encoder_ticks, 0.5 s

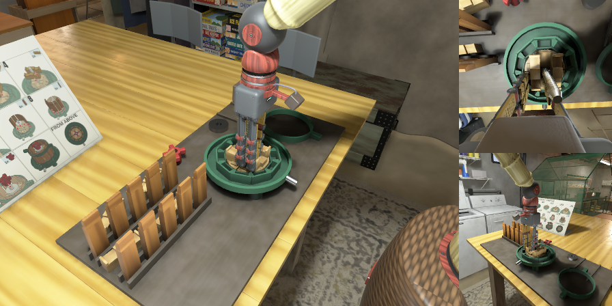R joints -9 2 29 103 0 45 2, 515 76 97, 0 0 -100, 12 -99 0, 33. Torso joints 276. Camera 196 548 558, 49 -60 -63, -76 -64 2
1948,2076,2376,3222,2049,2563,2067,33,276

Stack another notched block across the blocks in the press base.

1948,2071,2370,3220,2049,2575,2067,34,276
